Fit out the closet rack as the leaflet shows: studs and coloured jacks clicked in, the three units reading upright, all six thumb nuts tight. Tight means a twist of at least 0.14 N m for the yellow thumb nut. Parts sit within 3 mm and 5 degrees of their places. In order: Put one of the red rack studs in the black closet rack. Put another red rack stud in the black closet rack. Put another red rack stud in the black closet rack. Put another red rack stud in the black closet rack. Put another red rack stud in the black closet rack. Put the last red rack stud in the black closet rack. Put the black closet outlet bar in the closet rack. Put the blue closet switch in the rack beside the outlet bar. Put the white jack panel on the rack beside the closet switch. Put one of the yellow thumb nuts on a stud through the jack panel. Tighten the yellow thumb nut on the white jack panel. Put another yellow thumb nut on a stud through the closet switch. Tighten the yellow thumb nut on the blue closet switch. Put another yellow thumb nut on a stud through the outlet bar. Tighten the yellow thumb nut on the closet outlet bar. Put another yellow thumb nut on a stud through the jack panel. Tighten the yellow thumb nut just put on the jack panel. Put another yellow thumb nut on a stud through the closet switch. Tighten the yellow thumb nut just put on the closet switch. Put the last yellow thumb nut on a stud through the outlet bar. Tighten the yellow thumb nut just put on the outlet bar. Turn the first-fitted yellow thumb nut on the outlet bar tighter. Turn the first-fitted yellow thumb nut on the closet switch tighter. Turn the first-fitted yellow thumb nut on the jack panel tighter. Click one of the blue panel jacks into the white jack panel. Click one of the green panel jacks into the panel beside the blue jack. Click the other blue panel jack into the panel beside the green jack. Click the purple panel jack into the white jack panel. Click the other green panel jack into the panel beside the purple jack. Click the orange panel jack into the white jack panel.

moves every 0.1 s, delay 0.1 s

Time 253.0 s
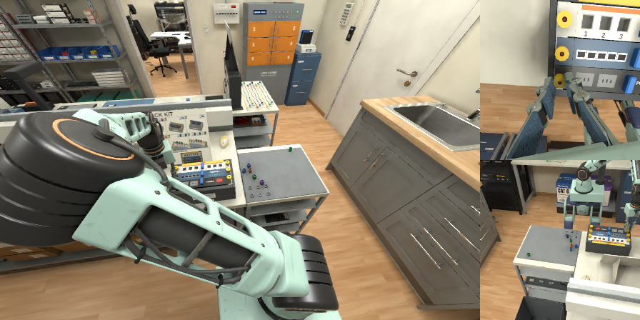C546 R429634351501600499589500546019e459529277

hold
hold
hold
R500500500500499500500
R500500500500481501500
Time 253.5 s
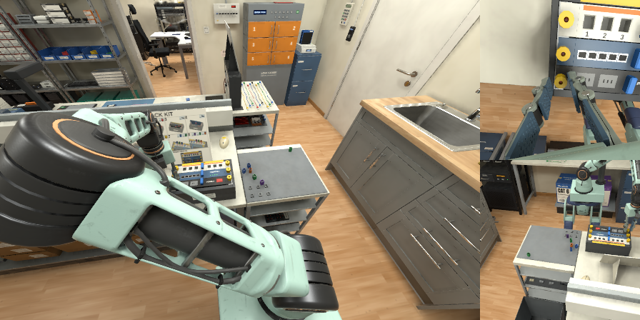C546 R429634351501600499589500546029e459529277

R500500500500458501500
R501500500500446500500e511490510
R500500500500444500500
R500500500500444500500
R500499500499443500500
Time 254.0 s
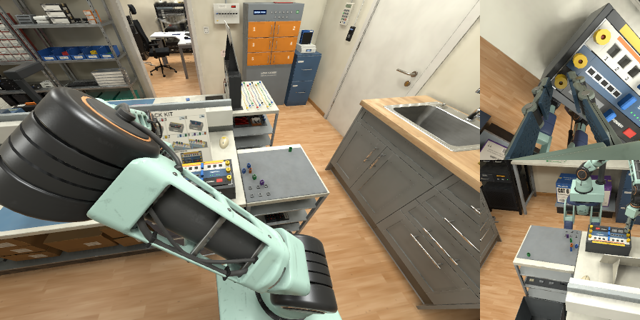C546 R429634351501600499526501597029e466524283

R500500500499443500500
R500500501500443501500
R500500500500443501500
R500499500499444500500e509496510
R500500500499444500500
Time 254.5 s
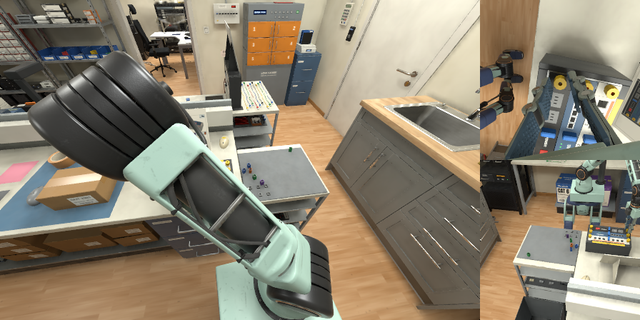C546 R429634351501600499427501568029e472520290

R500500500499444500500
R501500500500444501500
R500500500500443501500
R500500500500443500500
R500500500499444500500
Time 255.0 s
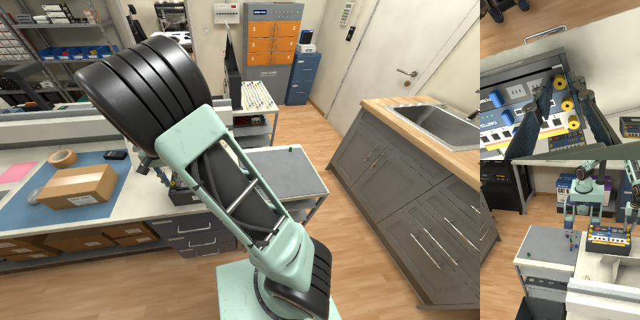C546 R429634351501600499405501468029e478518296

R500500500499444500500
R500499500500444500500e508499508
R500499500500443500500
R500500500500443500500
R500501501499443500500
